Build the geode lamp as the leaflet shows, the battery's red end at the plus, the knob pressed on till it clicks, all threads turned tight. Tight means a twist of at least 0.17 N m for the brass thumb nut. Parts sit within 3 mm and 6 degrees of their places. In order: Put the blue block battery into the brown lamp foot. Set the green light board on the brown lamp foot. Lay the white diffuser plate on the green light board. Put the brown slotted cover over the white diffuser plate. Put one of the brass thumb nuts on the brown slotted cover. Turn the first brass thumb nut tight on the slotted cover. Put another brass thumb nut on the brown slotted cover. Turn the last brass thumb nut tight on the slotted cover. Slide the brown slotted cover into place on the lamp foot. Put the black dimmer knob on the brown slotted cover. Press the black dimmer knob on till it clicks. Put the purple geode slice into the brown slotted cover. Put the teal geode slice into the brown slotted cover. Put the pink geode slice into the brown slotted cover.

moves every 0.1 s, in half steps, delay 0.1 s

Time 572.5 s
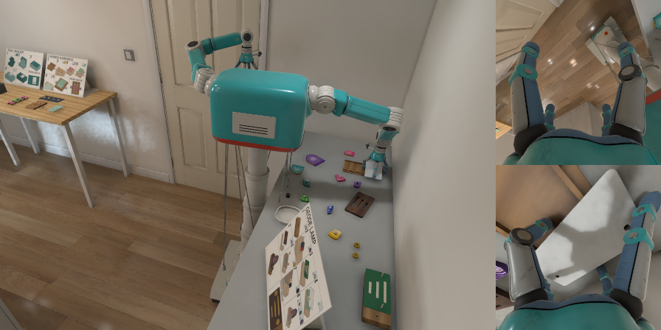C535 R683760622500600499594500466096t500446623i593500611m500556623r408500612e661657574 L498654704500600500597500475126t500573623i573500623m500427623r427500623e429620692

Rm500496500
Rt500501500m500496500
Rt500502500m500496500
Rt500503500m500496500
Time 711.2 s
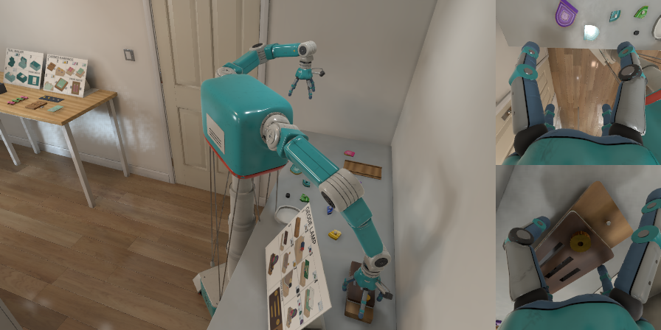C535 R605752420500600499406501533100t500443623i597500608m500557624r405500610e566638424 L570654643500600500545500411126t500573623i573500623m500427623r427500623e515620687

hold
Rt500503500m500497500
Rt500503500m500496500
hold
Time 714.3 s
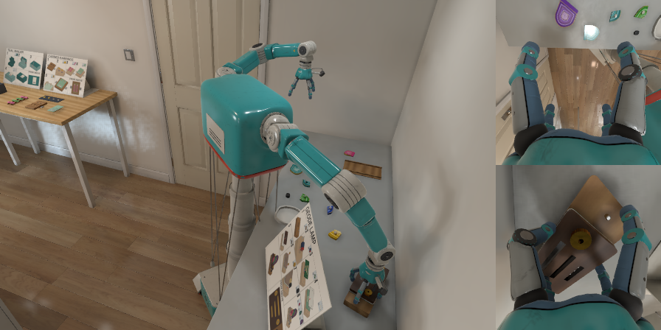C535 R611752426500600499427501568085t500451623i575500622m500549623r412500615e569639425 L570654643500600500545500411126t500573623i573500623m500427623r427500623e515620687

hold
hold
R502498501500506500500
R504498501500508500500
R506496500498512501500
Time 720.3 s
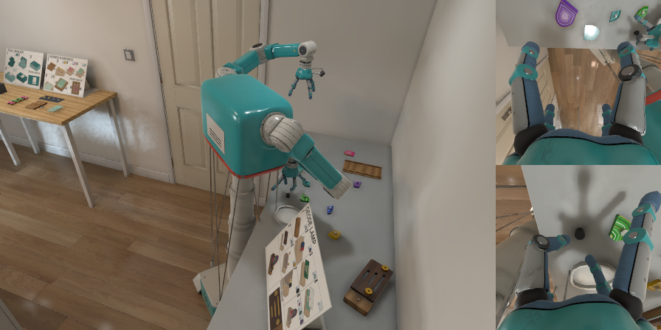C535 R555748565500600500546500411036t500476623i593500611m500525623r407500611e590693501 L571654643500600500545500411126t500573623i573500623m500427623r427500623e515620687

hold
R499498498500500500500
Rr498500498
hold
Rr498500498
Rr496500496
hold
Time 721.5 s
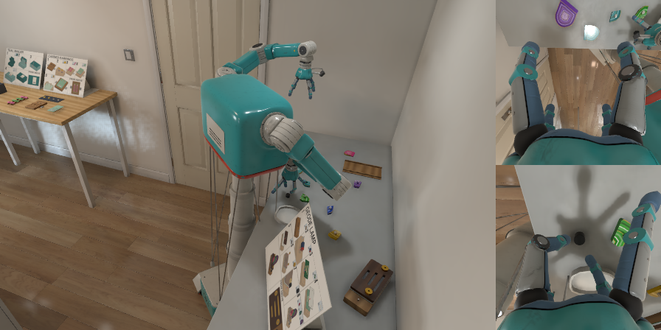C535 R555752564500600500546500411036t500476623i593500611m500525623r408500612e589694500 L571654643500600500545500411126t500573623i573500623m500427623r427500623e515620687

R499530498
R498524501
R498516501
R499510498
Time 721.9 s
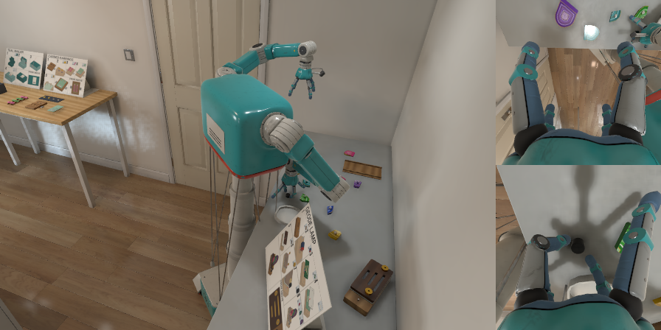C535 R556760564500600500546500411036t500476623i593500611m500525623r408500612e587696499 L571654643500600500545500411126t500573623i573500623m500427623r427500623e515620687

hold
hold
Rt500504500m500496500
Rm500495500
Rt500505500m500495500
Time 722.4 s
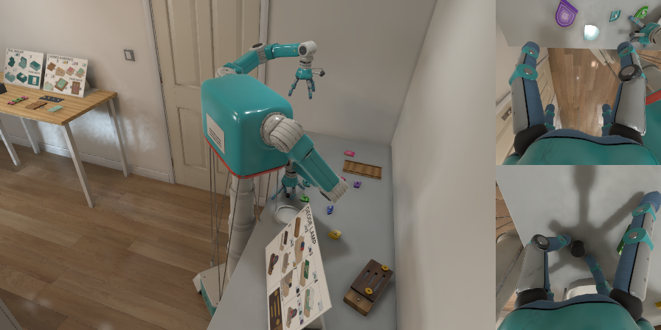C535 R556761564500600500546500411034t500476623i593500611m500524623r408500612e587696499 L571654643500600500545500411126t500573623i573500623m500427623r427500623e515620687

R498498501t500505500m500495500
Rt500504500m500495500
Rt500505500m500494500
Rt500505500m500494500
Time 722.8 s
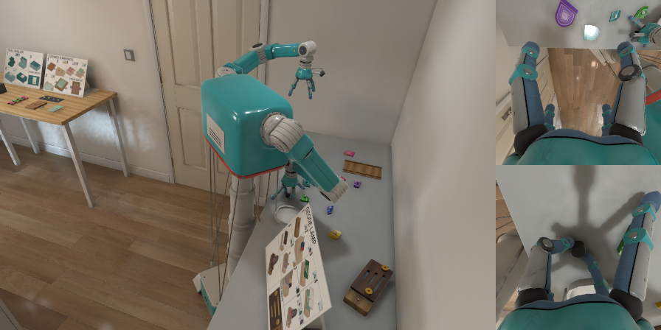C535 R556761564500600500546500411022t500483623i593500611m500518623r408500612e587696499 L571654643500600500545500411126t500573623i573500623m500427623r427500623e515620687

Rt500501500m500498499
Rt500504498i502500498m500493496r497500497
Rt500507496i499500500m500488493r499500499
Rt500509495i497500502m500486493r502500502
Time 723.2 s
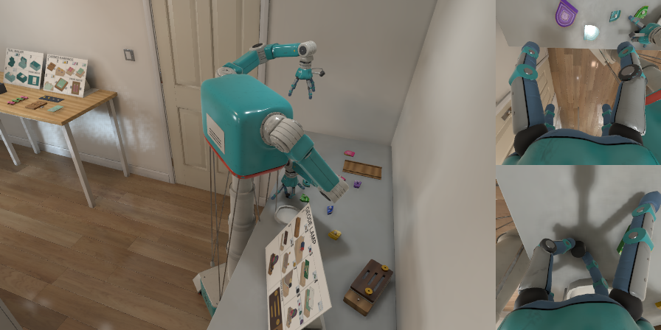C535 R556761564500600500546500411019t500484624i593500612m500516624r408500612e587696499 L571654643500600500545500411126t500573623i573500623m500427623r427500623e515620687

Ri496500503m500488494r504500503
Rt500509495i497500502m500487494r504500503
Rr504500503
Ri499500500r503500502
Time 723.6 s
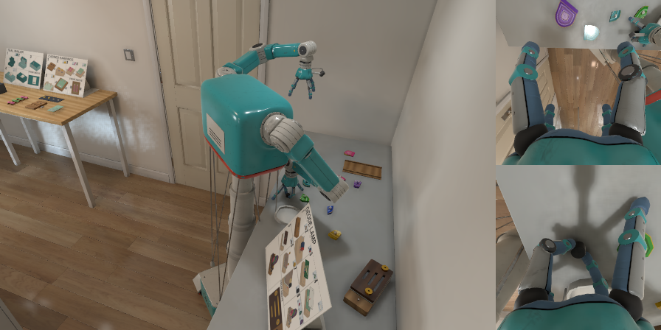C535 R556761564500600500546500411016t500485623i585500617m500515623r412500615e587696499 L571654643500600500545500411126t500573623i573500623m500427623r427500623e515620687

R500494500
R499478498
R501460496500502500500t500508496r502500501
R504442484500508500500
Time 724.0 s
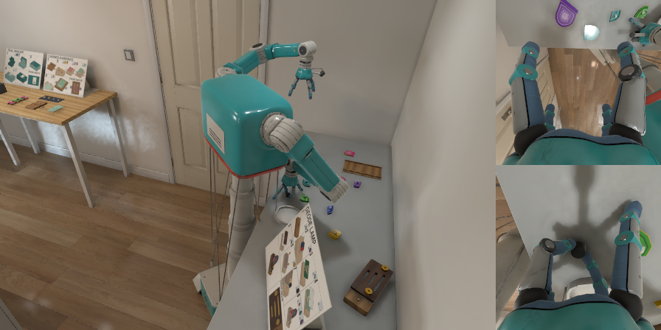C535 R556759564500600500546500411016t500485622i581500620m500515623r415500618e587696499 L571654643500600500545500411126t500573623i573500623m500427623r427500623e515620687

R508430469500516500500r503500501
R518438439498532501500r503500502
R526454414498546501500r504500502
R530472400498554501500
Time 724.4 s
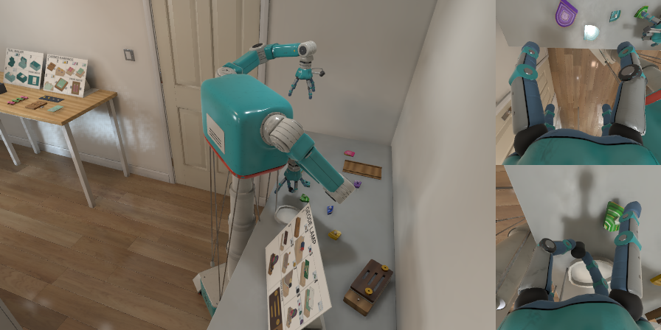C535 R558746557500600500533500406016t500485622i581500620m500515623r418500619e591692492 L571654643500600500545500411126t500573623i573500623m500427623r427500623e515620687

R531482396500556500500
R531488396500556500500
R531490396498558501500r502500501
R531490396498556501500
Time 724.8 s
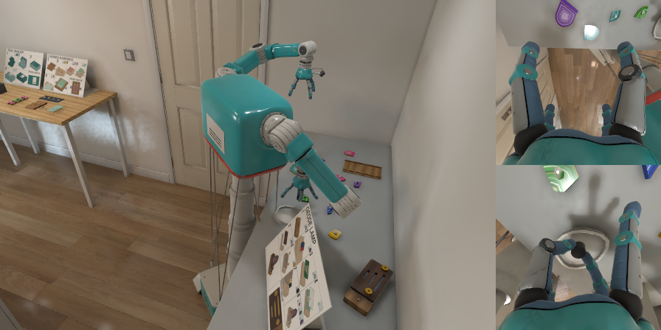C535 R565742534500600500492500400016t500485622i581500620m500515623r422500621e588686465 L571654643500600500545500411126t500573623i573500623m500427623r427500623e515620687

R531490396498556501500
R531490396498556501500
R529490398499556498500
R531490396499556498500
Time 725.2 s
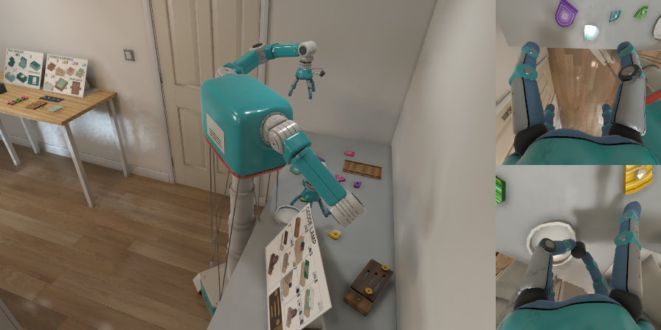C535 R572740511499600499451499413016t500485622i581500620m500515623r423500622e580670441 L571654643500600500545500411126t500573623i573500623m500427623r427500623e515620687

R531490398498556501500
R531490398498556501500
R531490398500556500500
R533490395500556500500
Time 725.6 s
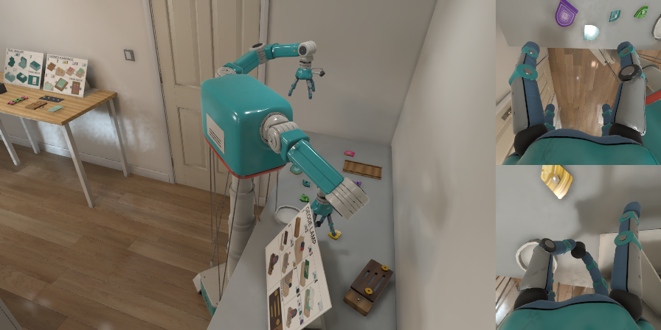C535 R579738488500600499419499442016t500485622i581500620m500515623r423500622e573646428 L570654643500600500545500411126t500573623i573500623m500427623r427500623e515620687

R531492398500556500500
R531492398500556500500
R531492398498556501500
R531490398498556501500
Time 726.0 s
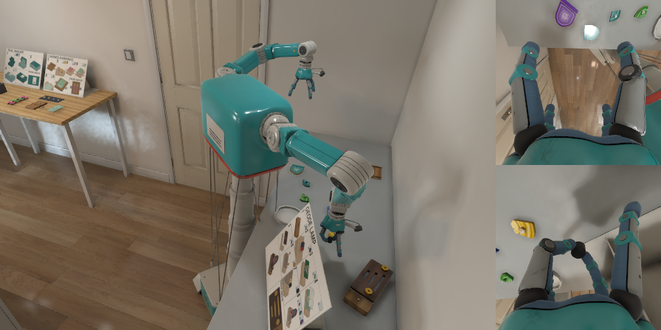C535 R586737465500600499402500481016t500485622i581500620m500515623r423500622e571623428 L570654643500600500545500411126t500573623i573500623m500427623r427500623e515620687

R532490393500556500500
R532490393499556498500
R533492395498556499500
R532498393498558499500
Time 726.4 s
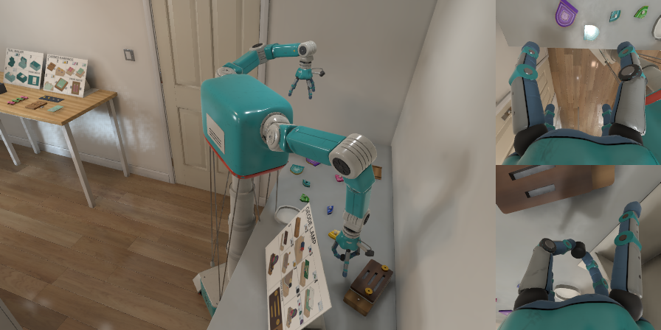C535 R593735443500600499403500523016t500485622i581500620m500515623r423500622e571613431 L570654643500600500545500411126t500573623i573500623m500427623r427500623e515620687

R531506398500556500500
R527520413500548500500
R520534432500538500500
R509538458500522500500
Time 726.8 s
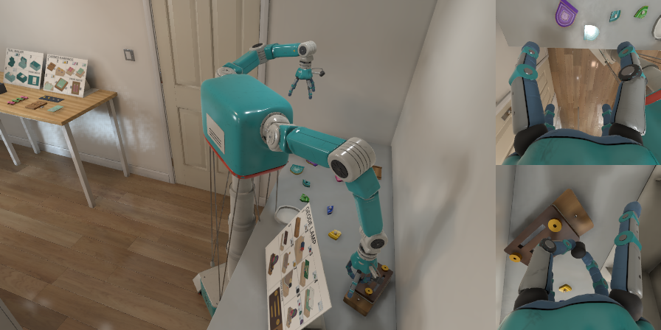C535 R600737421500600498420501560016t500485622i581500620m500515623r423500622e570618429 L570654643500600500545500411126t500573623i573500623m500427623r427500623e515620687

R503534482499510498500
R501518496
hold
hold
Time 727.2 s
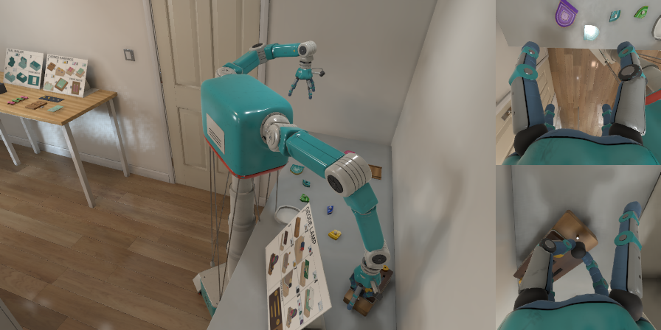C535 R602744415500600499427501568016t500485622i581500620m500515623r423500622e569626426 L570654643500600500545500411126t500573623i573500623m500427623r427500623e515620687

R498498501
hold
hold
R500500500
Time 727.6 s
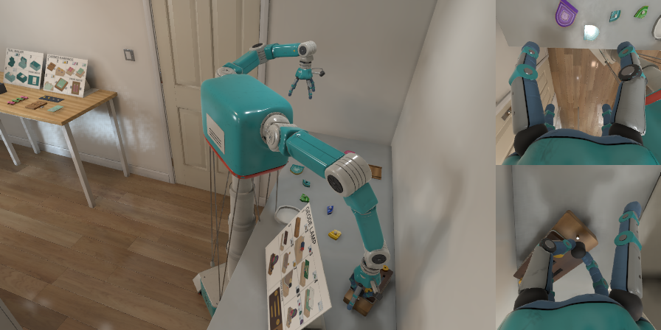C535 R602744415500600498427501568016t500485622i581500620m500515623r423500622e569626426 L570654643500600500545500411126t500573623i573500623m500427623r427500623e515620687

R500506500
R499508498
R499510498
R500510500
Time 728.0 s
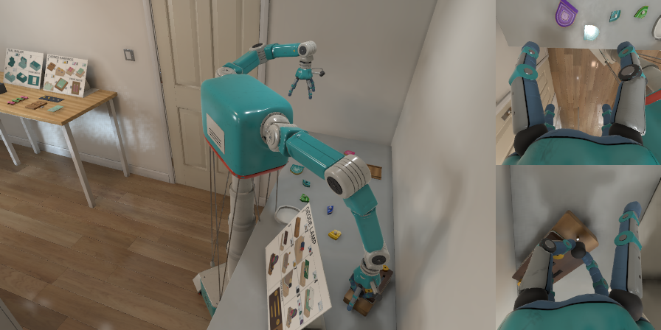C535 R602745415500600498427501568016t500485622i581500620m500515623r423500622e569628426 L571654643500600500545500411126t500573623i573500623m500427623r427500623e515620687

R500508500
R500508500
R499510498
R499508498
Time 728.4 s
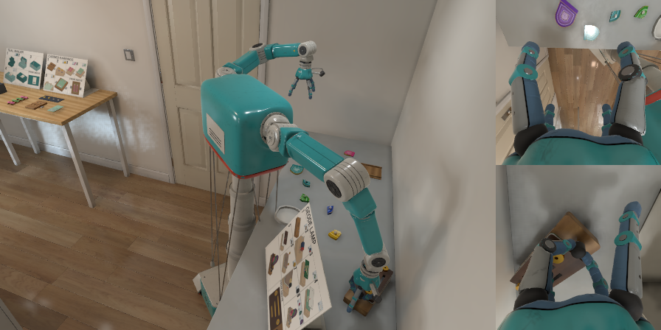C535 R602748415500600498427501568016t500485622i581500620m500515623r423500622e569630426 L570654643500600500545500411126t500573623i573500623m500427623r427500623e515620687

R500508500
R498508501
R498506501
R499506498
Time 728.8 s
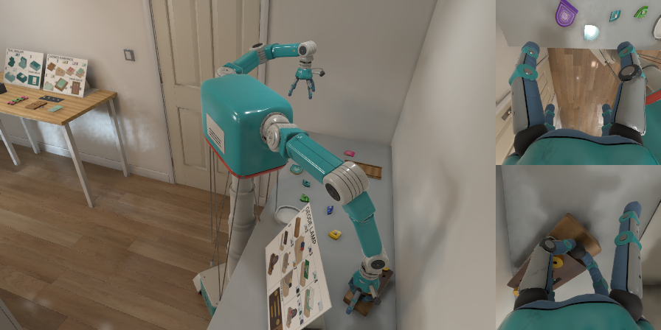C535 R602750415500600498427501568016t500485622i581500620m500515623r423500622e569633425 L570654643500600500545500411126t500573623i573500623m500427623r427500623e515620687

R499506498502500499500
R499506498505500496500
R498506499507500494500
R498506499508502492500
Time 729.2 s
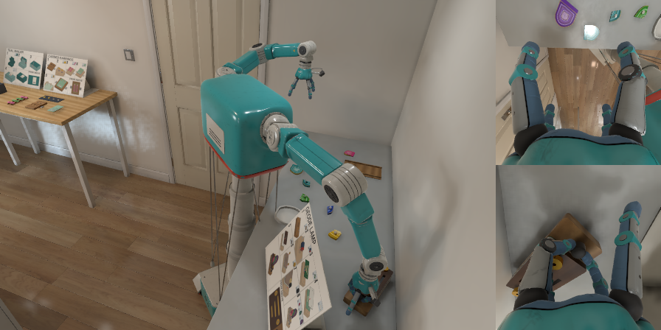C535 R602751415502600501427501568016t500485622i581500620m500515623r422500621e568634425 L570654643500600500545500411126t500573623i573500623m500427623r427500623e515620687

R499506496510502491500
R499504496510500491500
R499502496507500494500e495506497
hold
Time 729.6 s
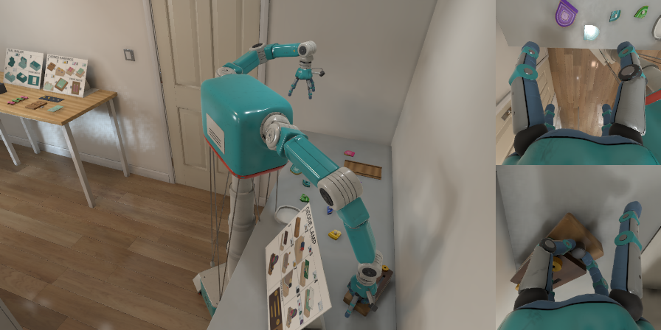C535 R602753415508599508427501568016t500485622i581500620m500515623r422500621e564636423 L570654643500600500545500411126t500573623i573500623m500427623r427500623e515620687

hold
hold
hold
Rt500507497m500489495
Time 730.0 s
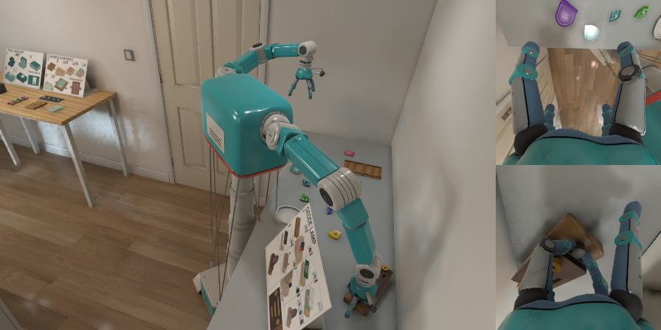C535 R602753415509599509427501568016t500485622i581500620m500515623r423500621e565636423 L570654643500600500545500411126t500573623i573500623m500427623r427500623e515620687

Rt500503499i501500499m500495498
Rt500499500i501500500m500501500r501500500
Rt500498500i501500500m500502500r499500500
Rt500497500m500502500r499500500
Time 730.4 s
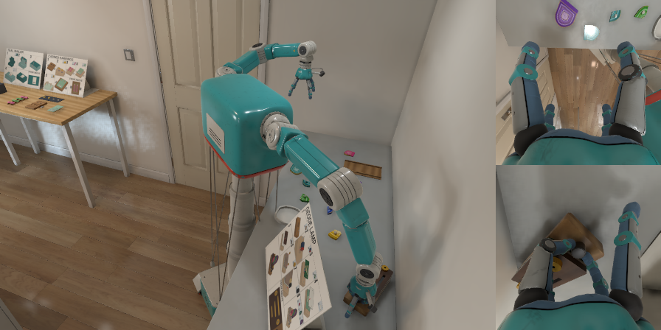C535 R602753415509599509427501568018t500485623i580500621m500517623r423500621e565636423 L570654643500600500545500411126t500573623i573500623m500427623r427500623e515620687

Rt500496500m500503500
Rt500497500i503500498r499500499
Rr498500499
hold
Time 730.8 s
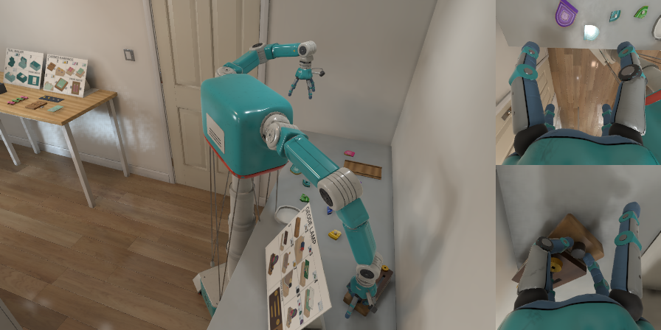C535 R602753415509599509427501568025t500481623i580500621m500520623r421500621e565636423 L570654643500600500545500411126t500573623i573500623m500427623r427500623e515620687

R498492501r498500499
R498484499t500499500i505500497r492500495
R498478499i509500494r489500492
R498478499i513500491r489500492
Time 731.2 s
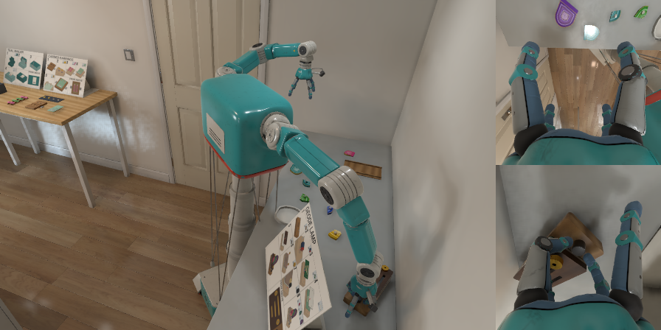C535 R602751415509599509427501568027t500480623i582500619m500520624r416500618e565635423 L570654643500600500545500411126t500573623i573500623m500427623r427500623e515620687

R498484499m500501500r492500494
R498494501502500499500i505500496r494500495
Ri503500497
Rt500502501i505500495m500496500r498500498
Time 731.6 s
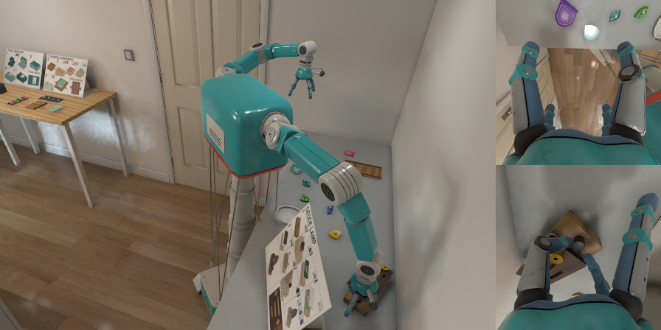C535 R602749415510599510427500568028t500479623i591500613m500521624r405500610e565632424 L570654643500600500545500411126t500573623i573500623m500427623r427500623e515620687

Rt500504501m500494500
Rt500505500
Rt500506500m500494500
Rt500506500m500494500
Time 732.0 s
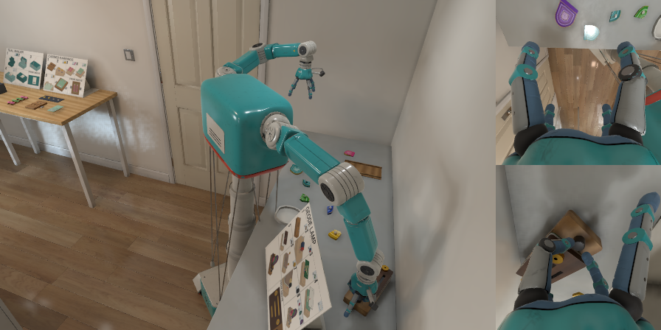C535 R602749415510599510427500568019t500484623i592500612m500516624r406500610e565632424 L570654643500600500545500411126t500573623i573500623m500427623r427500623e515620687

Rt500505500m500494500
Rt500506499m500493499r498500498
Rt500506500m500493499
Rt500505500m500494499
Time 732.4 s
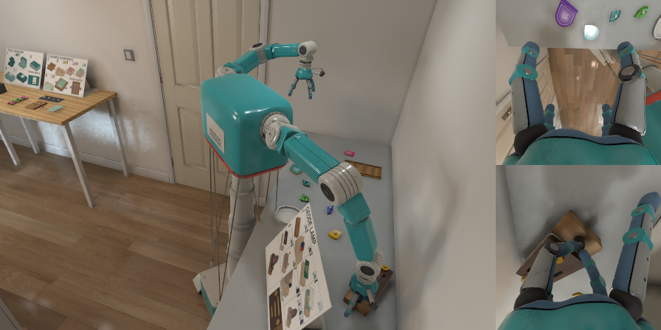C535 R602749415510599510427500568005t500491623i592500612m500509624r406500610e565632424 L570654643500600500545500411126t500573623i573500623m500427623r427500623e515620687

Rt500505500m500495500
Rt500506496i504500497m500491495r498500498
Rt500517489i501500499m500476483r501500500
Rt500515490i496500503m500478484r505500504
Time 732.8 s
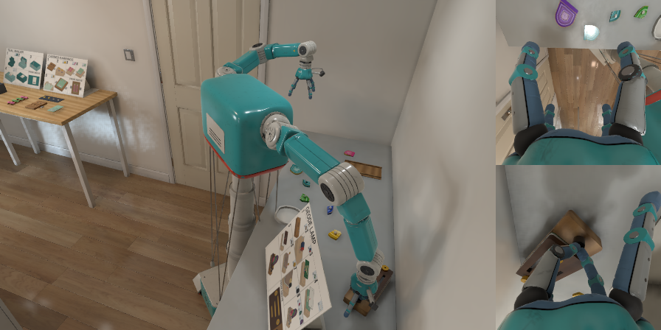C535 R602749415510599510427500568000t500495623i594500611m500504623r406500611e565632424 L570654643500600500545500411126t500573623i573500623m500427623r427500623e515620687

Rt500508496m500488493r508500506
Rt500502499i495500504m500496498
Ri494500504r501500500
R499502498t500502498i497500502r496500497
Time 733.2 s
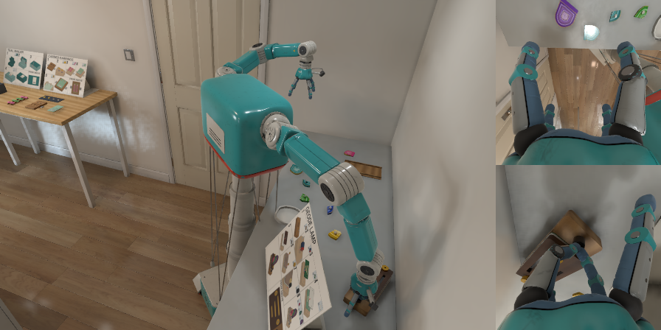C535 R602749415510599510427500568000t500495623i589500615m500505623r416500618e565632424 L570654643500600500545500411126t500573623i573500623m500427623r427500623e515620687

R499508498m500496497r494500496
R498510501i499500500
R498512501t500506497i500500499m500492496r495500496
R498514501t500517488m500476481
